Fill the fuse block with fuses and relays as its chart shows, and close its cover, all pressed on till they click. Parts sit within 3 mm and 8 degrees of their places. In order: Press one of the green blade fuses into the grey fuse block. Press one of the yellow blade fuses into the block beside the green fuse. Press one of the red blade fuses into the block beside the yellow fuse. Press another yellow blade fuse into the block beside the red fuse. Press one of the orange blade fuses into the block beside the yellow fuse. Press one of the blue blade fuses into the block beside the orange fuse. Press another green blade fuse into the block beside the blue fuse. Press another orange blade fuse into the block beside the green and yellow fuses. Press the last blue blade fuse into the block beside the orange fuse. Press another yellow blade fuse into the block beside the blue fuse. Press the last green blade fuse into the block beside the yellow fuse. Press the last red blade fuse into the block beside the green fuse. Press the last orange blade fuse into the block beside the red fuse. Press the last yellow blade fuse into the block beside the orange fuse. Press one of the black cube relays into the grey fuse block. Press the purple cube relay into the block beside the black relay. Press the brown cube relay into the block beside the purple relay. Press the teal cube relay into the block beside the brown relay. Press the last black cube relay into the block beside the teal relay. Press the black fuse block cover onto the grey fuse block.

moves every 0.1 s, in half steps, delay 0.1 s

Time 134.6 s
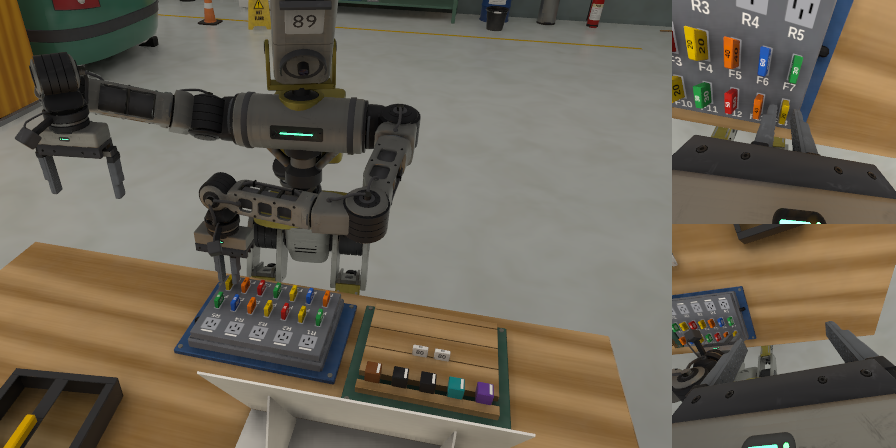C533 R390623456500600500401500512110e361595516 L446683470500600499403500523021e516632457

L518470489500490500500
L537482474500482500500
L558490461500470500500
L581494445500458500534
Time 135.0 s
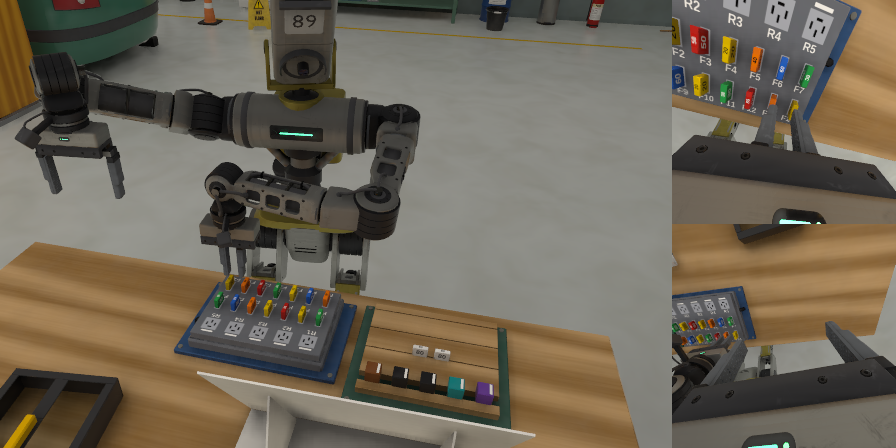C533 R390623456500600500401500512110e361595516 L451677467500600499401500513021e520629455

L599496434500450500500
L608498426500444500500e609498497
L610500424500442500500e611496506
L610500424500442500500e604498514
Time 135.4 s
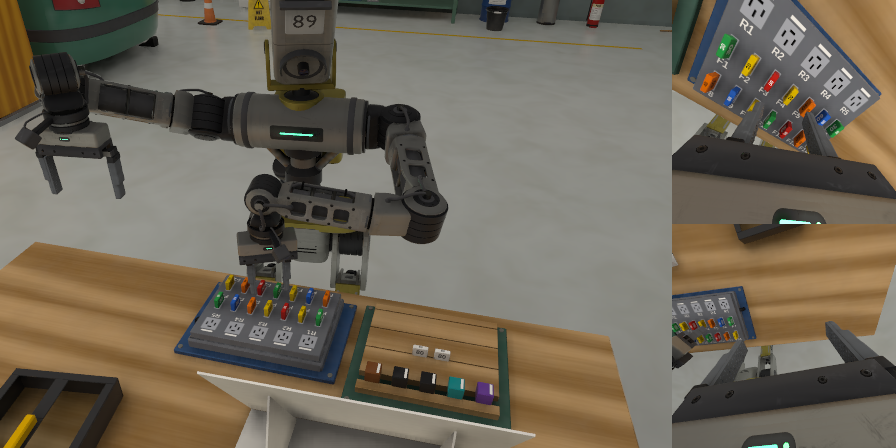C533 R390623456500600500401500512110e361595516 L473676452500600499403500474055e541630453

L610502424502442501500e598496521
L611502422502444501500
L611500422500444500500
R500500500 L610500424501442498500
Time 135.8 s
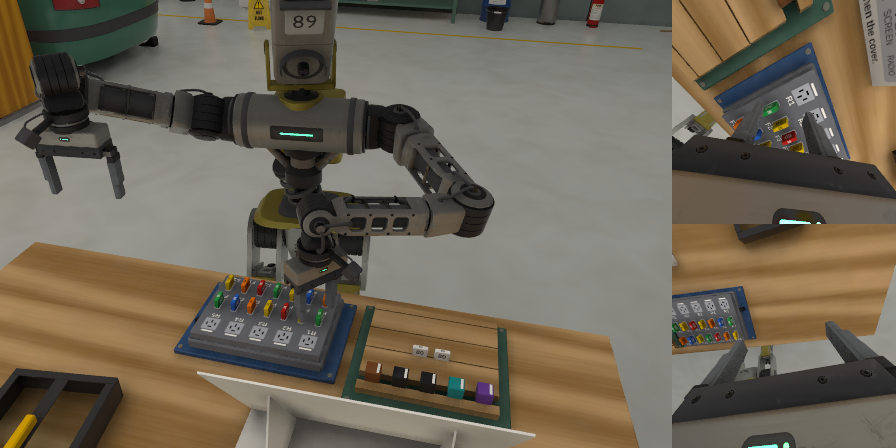C533 R390623456500600500401500512110e361596516 L497676436499600500423499437055e563629457

L610500424501442498500
L605502427500446500500
L597504435500450500500
L579512446498458499500
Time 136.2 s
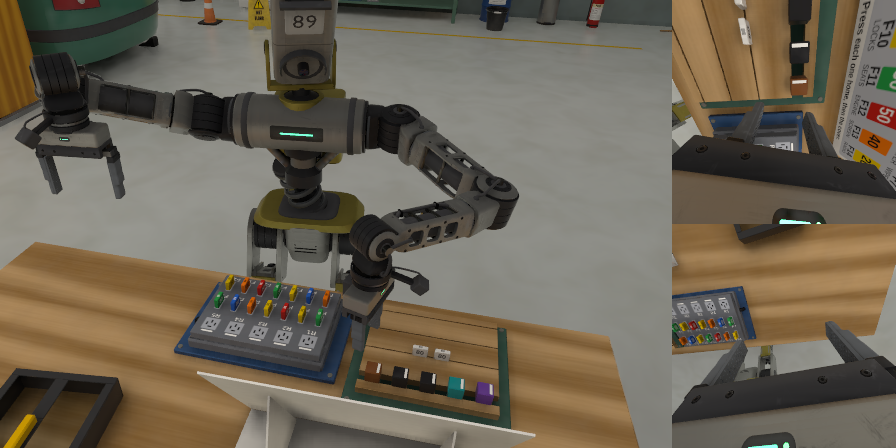C533 R390623456500600500401500512110e361596516 L520677420499600500455500411055e576629464

L561520458498468499500
L542530471500478500500
L527540481500488500500e503506503
L514536489499494498500
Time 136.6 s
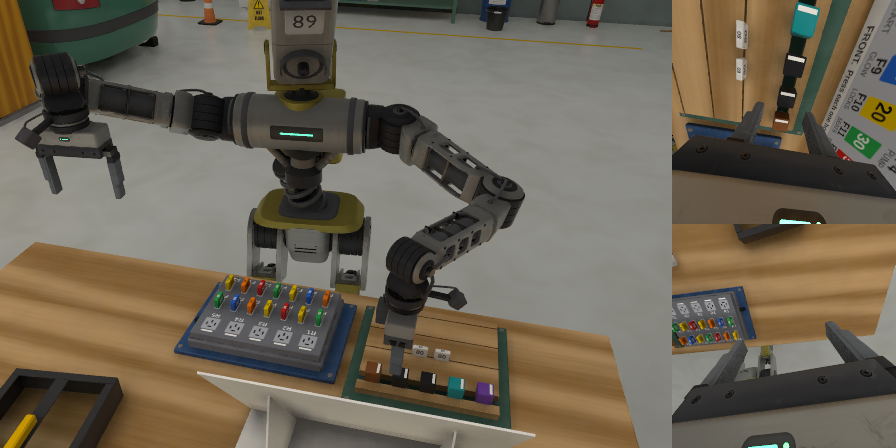C533 R390623456500600500401500512110e361596516 L533683412499600500476500403055e580630466

hold
L498504499500500500500
hold
hold
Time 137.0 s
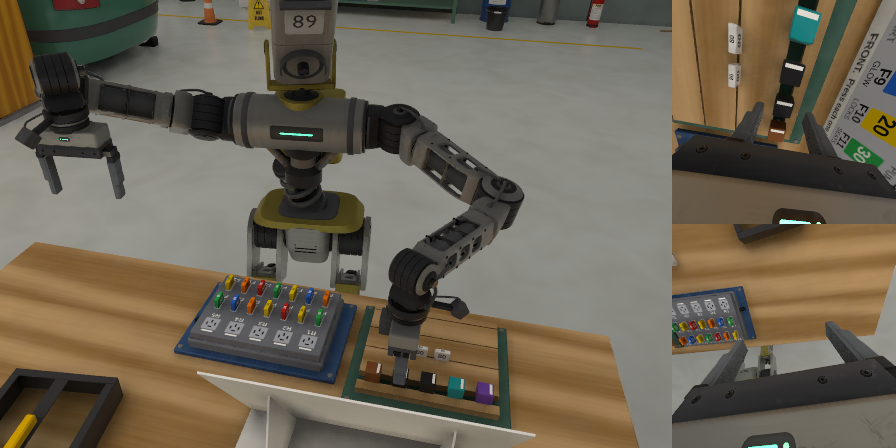C533 R390623456500600500401500512110e361595516 L533685411500600500478500403055e580631466

L499518502
L499536502
L499540502
L500530500500500500460
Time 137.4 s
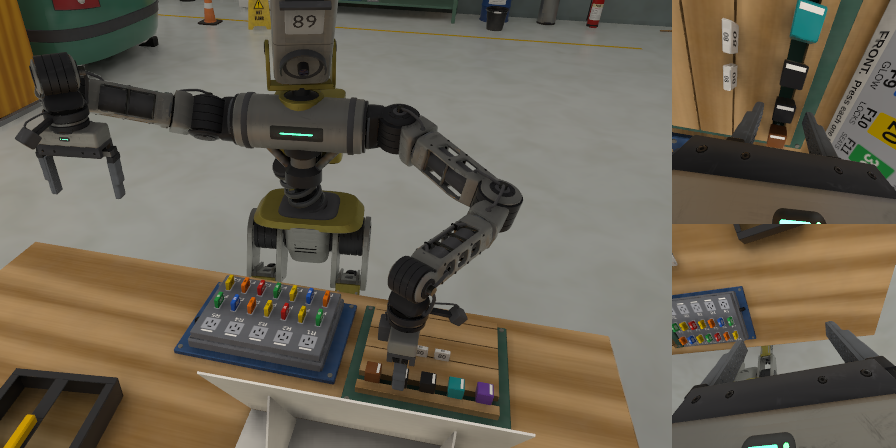C533 R390623456500600500401500512110e361595516 L533690411500600500477500403055e579632467

L500516500500500500460
L500504500500500500460
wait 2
L500488500
L500472500
